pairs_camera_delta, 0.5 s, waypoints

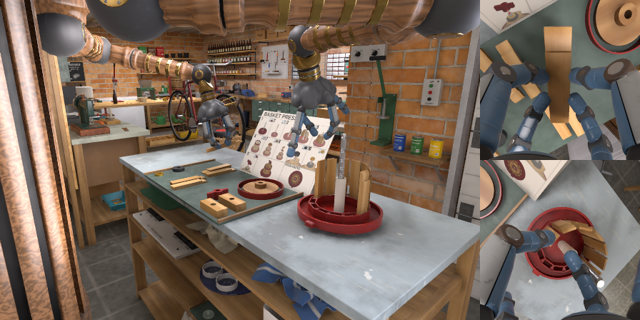R 247 -84 977, 29 81 51, 61 25 -75, 25, tips 0 -23 179, 133 0 168, 0 22 178, -135 0 167. L -72 -66 1291, 28 95 16, 77 -12 -62, 38, tips 0 29 177, 30 -3 177, 4 -28 177, -28 2 176. Base. Camera 439, -2 -96 -27

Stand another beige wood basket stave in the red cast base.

R: position x=-72 y=-115 z=+0 rotation rx=+14.9 ry=-21.2 rz=+6.5 grip=+2 thumb thumb_x=+0 thumb_y=-1 thumb_z=+0 index index_x=+13 index_y=+0 index_z=-10 middle middle_x=+0 middle_y=+2 middle_z=+1 ring ring_x=-8 ring_y=+0 ring_z=-6 | L: position x=+68 y=-33 z=-143 rotation rx=+0.2 ry=+24.9 rz=-19.3 grip=-15 thumb thumb_x=+1 thumb_y=-9 thumb_z=-4 index index_x=-13 index_y=+12 index_z=-6 middle middle_x=-14 middle_y=+12 middle_z=-6 ring ring_x=+12 ring_y=-10 ring_z=-6 | base forward=+0 left=+0 turn_left=+0.0
